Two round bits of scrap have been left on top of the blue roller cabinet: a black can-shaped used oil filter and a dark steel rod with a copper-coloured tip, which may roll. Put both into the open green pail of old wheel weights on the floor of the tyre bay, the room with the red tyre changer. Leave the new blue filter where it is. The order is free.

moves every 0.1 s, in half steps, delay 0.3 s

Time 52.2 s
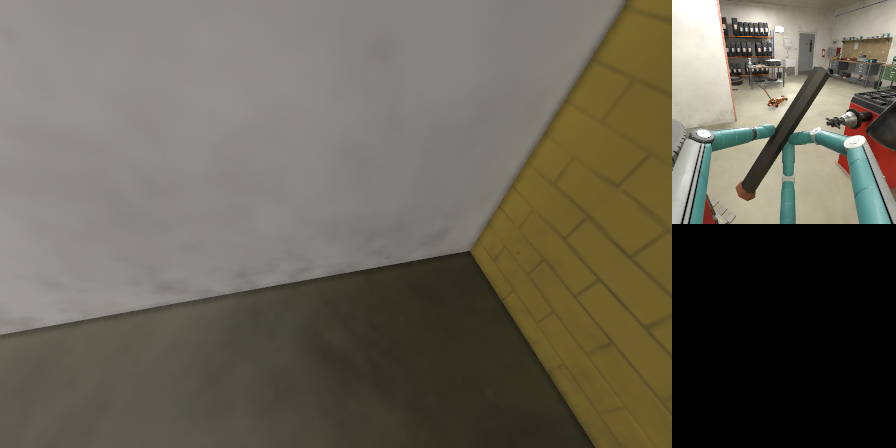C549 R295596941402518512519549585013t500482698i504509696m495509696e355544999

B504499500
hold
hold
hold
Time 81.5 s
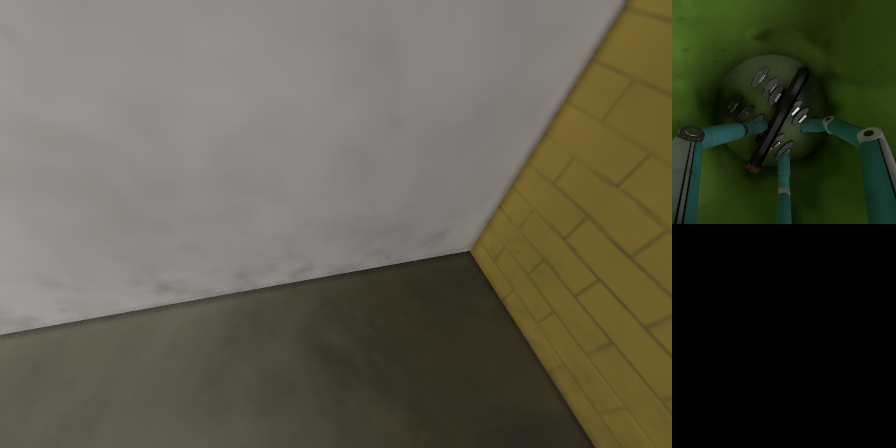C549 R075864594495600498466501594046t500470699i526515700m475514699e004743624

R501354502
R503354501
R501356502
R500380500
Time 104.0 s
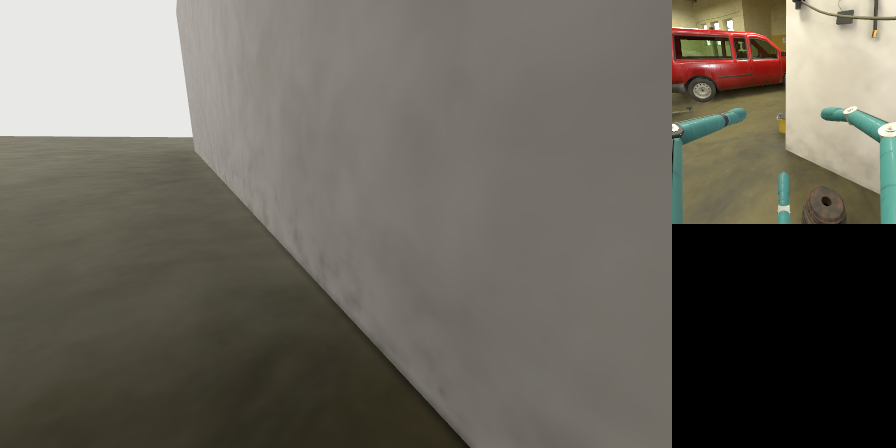C519 R924430576459517410425549544103t500442699i550529700m450529699e871388664

B561540509
B560539509
B558538508
B557537508
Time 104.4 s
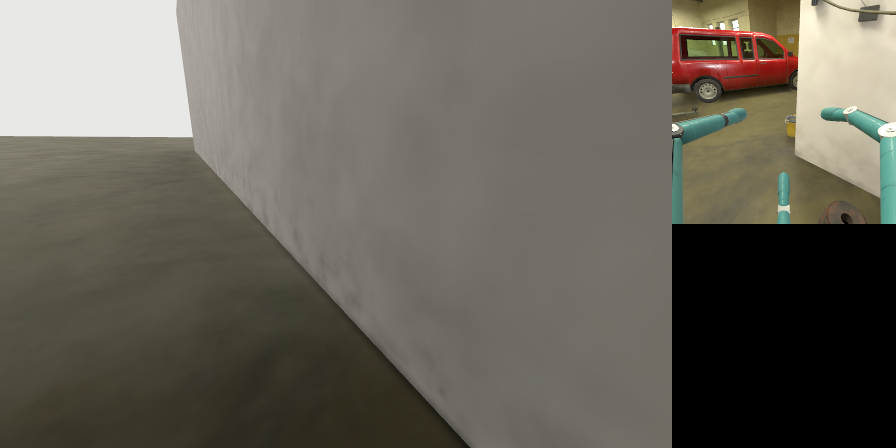C519 R932430544462517409424549542103t500442699i550529700m450529699e877388631

B555536508
B553534508
B551533507
B549532507
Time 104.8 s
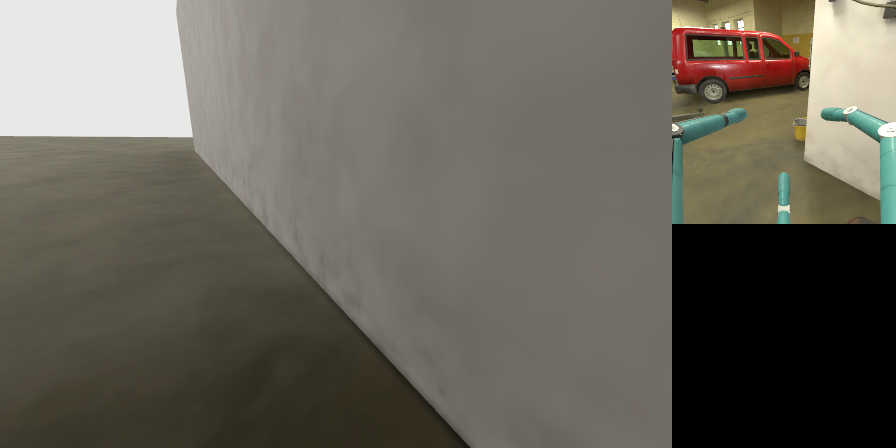C519 R941430515464517408423549540103t500442699i550529700m450529699e883388600

B547530507
B545529506
B543527506
B540526506
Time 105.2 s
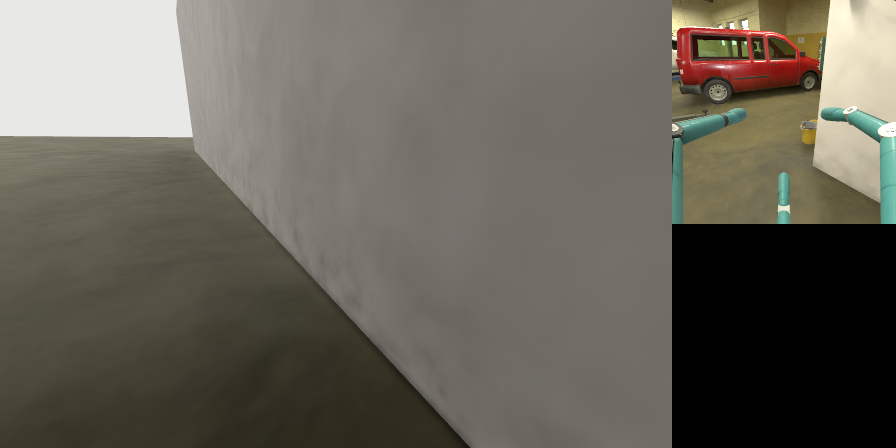C519 R949430490466517408422549538103t500442699i550529700m450529699e890388575

B537524506
B534522505
B532520504
B529519504
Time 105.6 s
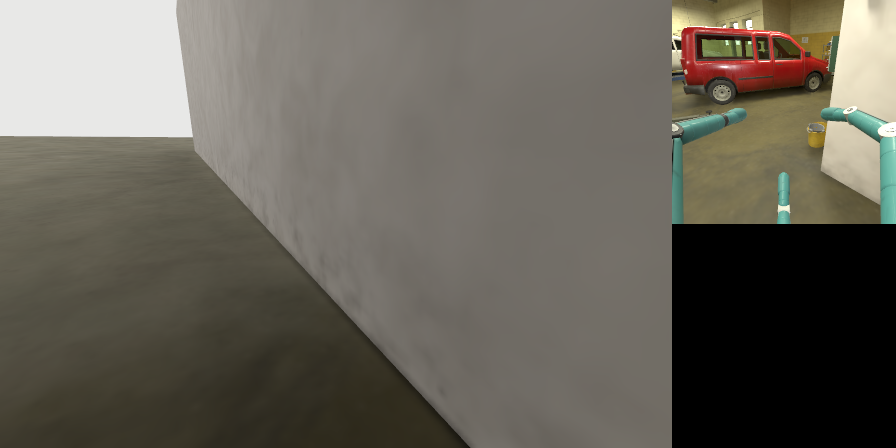C519 R956430470467517407421549537103t500442699i550529700m450529699e895388553

B527517504
B523515503
B520513503
B517511503
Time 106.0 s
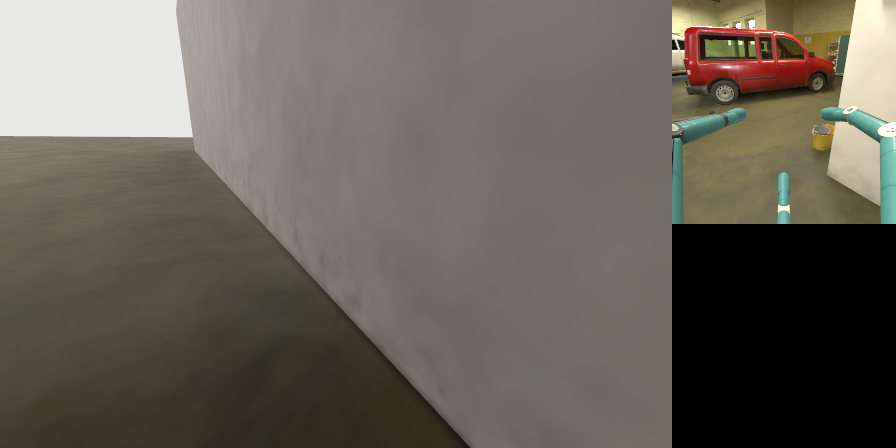C519 R961430455469517407421549536103t500442699i550529700m450529699e899388538

B515509502
B512507501
B508505501
B505503501
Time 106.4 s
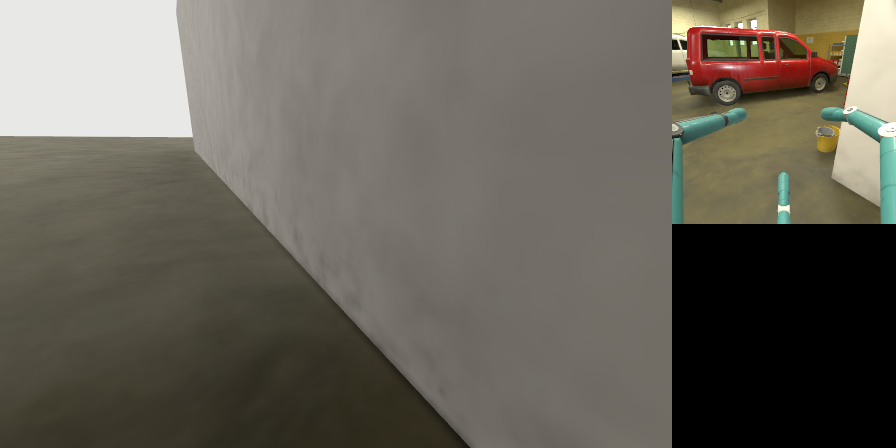C519 R965430446469517406420549535103t500442699i550529700m450529699e902388529

hold
B502501500
B505500500
B509500500
